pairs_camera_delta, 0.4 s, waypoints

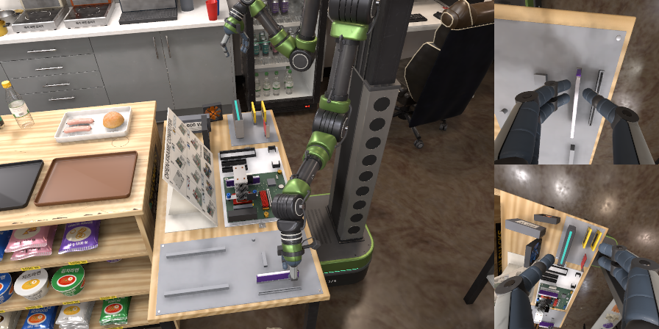R -51 -505 1690, 4 75 66, 86 -36 36, 65, tips 0 -42 145, 12 40 146, -12 40 146. L 133 327 1173, 3 72 70, 12 69 -71, 18, tips 0 18 146, 12 -17 147, -12 -17 146. Base. Camera 1068, -4 -75 -65

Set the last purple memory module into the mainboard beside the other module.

R: position x=+0 y=+0 z=+0 rotation rx=-0.1 ry=+0.0 rz=+0.0 grip=+1 thumb thumb_x=+0 thumb_y=+0 thumb_z=+0 index index_x=+0 index_y=+0 index_z=+0 middle middle_x=+0 middle_y=+0 middle_z=+0 | L: position x=+0 y=+1 z=+0 grip=-9 thumb thumb_x=+0 thumb_y=-5 thumb_z=+0 index index_x=+0 index_y=+5 index_z=+0 middle middle_x=+0 middle_y=+4 middle_z=+1 | base forward=+0 left=+0 turn_left=+0.0
